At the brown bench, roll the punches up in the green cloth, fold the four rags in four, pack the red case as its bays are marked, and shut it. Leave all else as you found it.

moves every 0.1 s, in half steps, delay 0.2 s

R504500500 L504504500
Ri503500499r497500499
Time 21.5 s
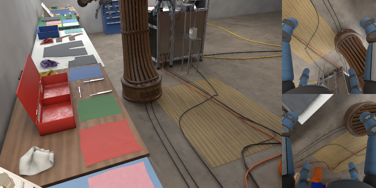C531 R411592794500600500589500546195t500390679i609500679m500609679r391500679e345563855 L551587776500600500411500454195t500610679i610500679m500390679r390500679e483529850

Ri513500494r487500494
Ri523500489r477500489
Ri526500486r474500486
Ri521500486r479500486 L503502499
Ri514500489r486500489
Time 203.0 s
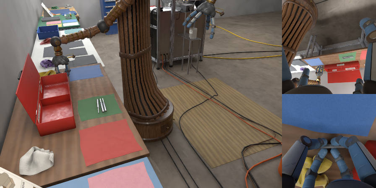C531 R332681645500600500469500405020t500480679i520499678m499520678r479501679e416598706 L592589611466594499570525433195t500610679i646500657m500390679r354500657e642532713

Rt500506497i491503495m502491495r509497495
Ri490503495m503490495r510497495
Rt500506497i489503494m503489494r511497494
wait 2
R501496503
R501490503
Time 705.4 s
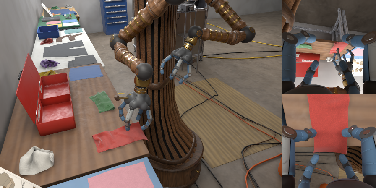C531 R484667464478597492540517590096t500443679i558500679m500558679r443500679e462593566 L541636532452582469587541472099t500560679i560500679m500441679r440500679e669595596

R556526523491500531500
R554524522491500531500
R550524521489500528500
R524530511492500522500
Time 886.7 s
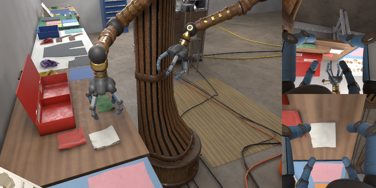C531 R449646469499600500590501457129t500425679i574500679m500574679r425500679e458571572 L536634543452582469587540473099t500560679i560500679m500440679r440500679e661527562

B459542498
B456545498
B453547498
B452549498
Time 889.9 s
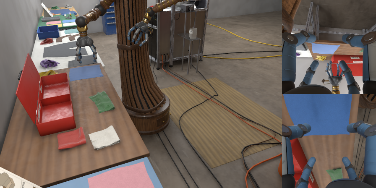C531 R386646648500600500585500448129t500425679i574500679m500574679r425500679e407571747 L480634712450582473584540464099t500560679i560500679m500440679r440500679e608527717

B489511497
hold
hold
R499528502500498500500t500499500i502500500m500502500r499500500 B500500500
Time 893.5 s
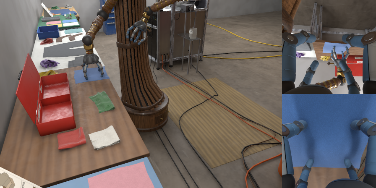C531 R394682649500600500590500456150t500415679i585500679m499585679r415499679e410582748 L478634722449582474584540463099t500560679i560500679m500440679r440500679e604527727

R525502484
R526502482m500502500
R523502483500498500500
R516502491
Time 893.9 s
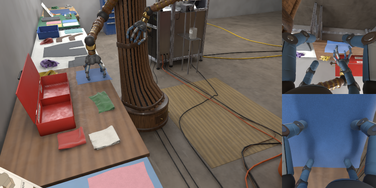C531 R399682645500600500590500457149t500415679i585500679m499584679r415500679e411584745 L478634721449582474584540463099t500560679i560500679m500440679r440500679e604527727

R507502498499500502500m501502500
hold
hold
Ri499500500
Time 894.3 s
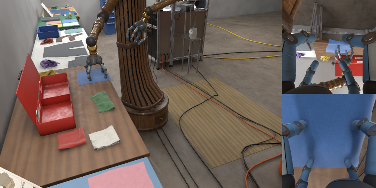C531 R401682643500600500591500458150t500415679i585500679m500585679r415500679e411585743 L478634721449582474584540463099t500560679i560500679m500440679r440500679e604527727

R501492503t500502500i496500501m500497501r504500501 L493508497499500502500t500498499i497500499m500503499r503500499
R504478501t500507500i489500501m500489501r512500501 L481522487497500507500t500494499i492500499m500508499r508500499
R504464500t500512500i482500500m500481500r519500500 L472532479494500511500t500496500i496500500m500504500r504500500
R504458500t500514500i481500499m500480499r519500499e497498501 L470534478494498511500t500496499i494500499m500505499r505500499
R516462497499500504500t500498499i501500499m500502499r498500499 L469538475494500511500t500499500i499500500m500501500r501500500
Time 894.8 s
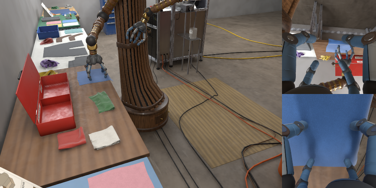C531 R401680643500600500591500458144t500418679i581500679m500582679r420500679e411584744 L476636720447581474583542463094t500557678i557500679m500443678r443500678e604530728

R539468493495500513500t500496500m500507500r492500500 L464546470494504511500t500498500i496500500m500504500r504500500
R557472491492500521500t500499500i505500500m500504500r495500500 L460552464493506512500t500494499i491500498m500508498r509500498
R564474490492500522500t500503500i497500500m500496500r503500500 L461554462495506513500t500498501i499500501m500501501r501500501
R564474490492500521500t500506499i487500499m500488499r513500499 L461554462496506511500t500497500i496500500m500503500r503500500
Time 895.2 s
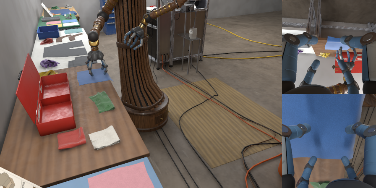C531 R406672641495600498591504458130t500424679i572500679m500573679r428500679e411584746 L468645713441575471579547460086t500554678i552500678m500447678r447500678e601542732

R562474489492500521500t500504500i496500500m500497500r504500500 L460554464494506511500t500500501i502500501m500499501r498500501
R560488495492500522500t500505500i497500500m500497500r503500500 L456554462493504512500t500497499i495500499m500504499r505500499
R563510504492500527500t500505501 L451554458493504512500t500500501i502500501m500499501r499500501
R563524509491500529500t500505500i498500500m500497500r502500500 L448554457493504512500
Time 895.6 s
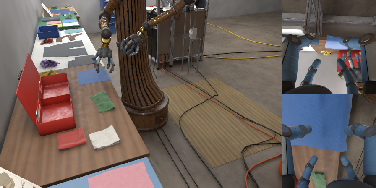C531 R419666638479597492589516457117t500429678i565500678m500566678r435500678e415587746 L459657705433569472573552455079t500550678i548500678m500451678r451500678e595554734

R564528511489500530500t500501500i499500500m500499500r501500500 L445554454493504512500i503500501
R562528510489500530500t500504499i493500499m500493499r507500499 L445554454495504513500
R562528510489500530500t500502500i498500500m500498500r502500500 L447554454494504515500
R542534507489498528500t500503500i497500500m500496500r504500500 L442554461494502511500
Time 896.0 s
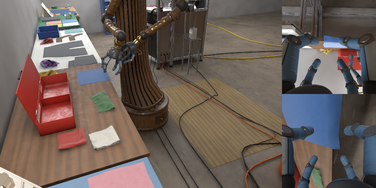C531 R432670639459590485584531455111t500434679i565500679m500565679r435500679e419591744 L448668694426561472566556450079t500550679i549500679m500450679r451500679e583568738

R506548500492498522500t500508499i490500499m500490499r510500499 L435552469
R478556496493498519500t500501500i499500500m500498500r501500500 L428548475
R472554494494498517500t500500501i502500501m500503501r497500501 L427544477
R477544498494498515500 L441536482
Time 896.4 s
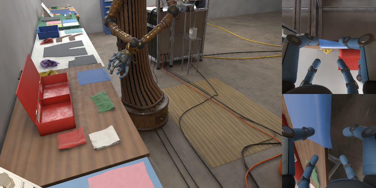C531 R440678639441578478576544453101t500439678i559500678m500559678r441500678e425595738 L435680685421554472560560447080t500550679i549500679m500450679r451500679e564579742

R489522500t500499500 L470518493
Rm500501500r499500500 L494502500
hold
hold
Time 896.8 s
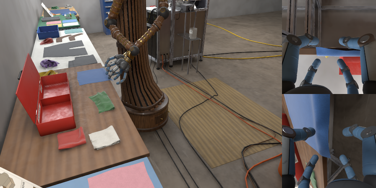C531 R434687638434571475572550452103t500438679i561500679m500562679r439500679e427597735 L423688681421555472560560447080t500550679i549500679m500450679r451500679e546582744

hold
hold
R497500501 L496498500
hold
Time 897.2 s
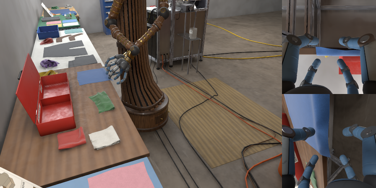C531 R435687638434571475572550452104t500438679i561500679m500562679r438500679e427597736 L423687681421555471560559447080t500550679i549500679m500450679r451500679e547583744

hold
hold
R487496500t500501500i498500500m500498500r502500500 L487498500
R476496495498502499500t500502500i499500500 L474498495
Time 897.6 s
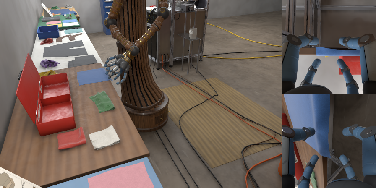C531 R435687638434571475572550452104t500438679i561500679m500562679r438500679e427597736 L422687681421555471561559447080t500550679i549500679m500450679r451500679e546583744

R470496493t500503500i495500499m500495499r505500499 L467500492
R470494495500502500500t500501500i499500500m500499500r501500500 L469500493
R474496497 L474498495
R479498494i502500500 L479496494
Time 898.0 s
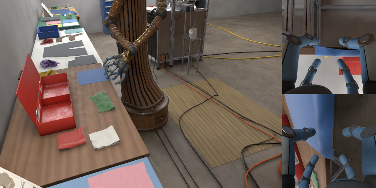C531 R431686637434571475572550451100t500440679i559500679m500560679r441500679e426597736 L418687680421555471560559447080t500550679i549500679m500450679r451500679e540582744

R481498495 L481498495
R482496496t500503500i498500500m500498500r502500500 L482496496
R491490496i495500499m500495499r505500499 L490490498
R501486498t500502500i498500500m500498500r502500500 L497482501t500499500i499500500m500501500r501500500
